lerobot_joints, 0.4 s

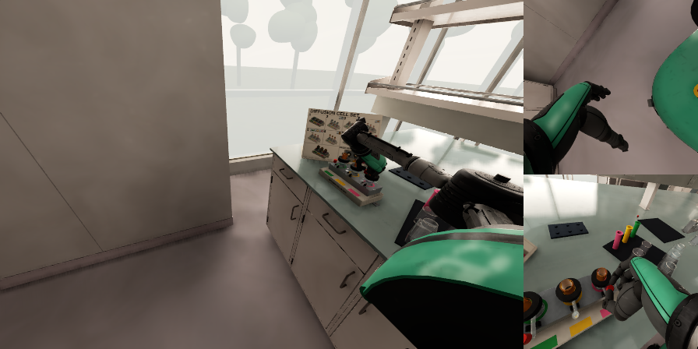R joints 58 78 -48 68 39 -99 135, 400 -746 984, 25 -34 -90, -81 -58 -1, 3, tips 18 33 107, 19 58 108, 7 44 68, -10 41 60, -21 40 55. L joints -26 10 1 62 3 -1 -4, 131 312 419, -13 16 -98, -99 7 14, 96, tips 15 12 123, 21 -106 124, 4 -106 125, -13 -107 122, -28 -104 102. Torso joints 264. Base. Head -32 28. Camera 124 -48 1338, 70 -47 -55, -53 -85 5
{"right_j1.pos": 58.0, "right_j2.pos": 78.3, "right_j3.pos": -47.8, "right_j4.pos": 67.6, "right_j5.pos": 38.6, "right_j6.pos": -98.8, "right_j7.pos": 135.3, "right_grip.pos": 3, "right_thumb_x.pos": 17.6, "right_thumb_y.pos": 32.8, "right_thumb_z.pos": 106.9, "right_index_x.pos": 18.6, "right_index_y.pos": 58.2, "right_index_z.pos": 108.1, "right_middle_x.pos": 6.6, "right_middle_y.pos": 43.9, "right_middle_z.pos": 67.8, "right_ring_x.pos": -10.3, "right_ring_y.pos": 41.3, "right_ring_z.pos": 60.0, "right_little_x.pos": -21.2, "right_little_y.pos": 39.8, "right_little_z.pos": 54.7, "left_j1.pos": -25.6, "left_j2.pos": 9.5, "left_j3.pos": 0.6, "left_j4.pos": 61.6, "left_j5.pos": 3.5, "left_j6.pos": -1.1, "left_j7.pos": -4.1, "left_grip.pos": 100, "left_thumb_x.pos": 15.1, "left_thumb_y.pos": 12.0, "left_thumb_z.pos": 123.1, "left_index_x.pos": 21.1, "left_index_y.pos": -105.7, "left_index_z.pos": 124.2, "left_middle_x.pos": 4.0, "left_middle_y.pos": -106.2, "left_middle_z.pos": 125.3, "left_ring_x.pos": -12.5, "left_ring_y.pos": -106.9, "left_ring_z.pos": 121.5, "left_little_x.pos": -28.1, "left_little_y.pos": -104.4, "left_little_z.pos": 102.2, "t1.pos": 264.2, "forward.pos": 0.0, "left.pos": 0.0, "turn_left.pos": 0.0, "pan.pos": -32.0, "tilt.pos": 28.1}

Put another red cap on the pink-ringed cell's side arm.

{"right_j1.pos": 57.0, "right_j2.pos": 78.9, "right_j3.pos": -47.9, "right_j4.pos": 68.5, "right_j5.pos": 39.3, "right_j6.pos": -98.6, "right_j7.pos": 136.2, "right_grip.pos": 0, "right_thumb_x.pos": 17.6, "right_thumb_y.pos": 35.0, "right_thumb_z.pos": 105.6, "right_index_x.pos": 19.1, "right_index_y.pos": 53.6, "right_index_z.pos": 105.5, "right_middle_x.pos": 6.6, "right_middle_y.pos": 43.9, "right_middle_z.pos": 67.9, "right_ring_x.pos": -10.4, "right_ring_y.pos": 41.3, "right_ring_z.pos": 59.8, "right_little_x.pos": -20.6, "right_little_y.pos": 39.8, "right_little_z.pos": 54.9, "left_j1.pos": -25.6, "left_j2.pos": 9.5, "left_j3.pos": 0.6, "left_j4.pos": 61.6, "left_j5.pos": 3.5, "left_j6.pos": -1.1, "left_j7.pos": -4.1, "left_grip.pos": 100, "left_thumb_x.pos": 15.0, "left_thumb_y.pos": 12.0, "left_thumb_z.pos": 123.1, "left_index_x.pos": 21.1, "left_index_y.pos": -105.7, "left_index_z.pos": 124.2, "left_middle_x.pos": 4.0, "left_middle_y.pos": -106.2, "left_middle_z.pos": 125.3, "left_ring_x.pos": -12.6, "left_ring_y.pos": -106.9, "left_ring_z.pos": 121.5, "left_little_x.pos": -28.2, "left_little_y.pos": -104.4, "left_little_z.pos": 102.2, "t1.pos": 264.2, "forward.pos": -0.2, "left.pos": 0.3, "turn_left.pos": 0.0, "pan.pos": -32.0, "tilt.pos": 28.1}
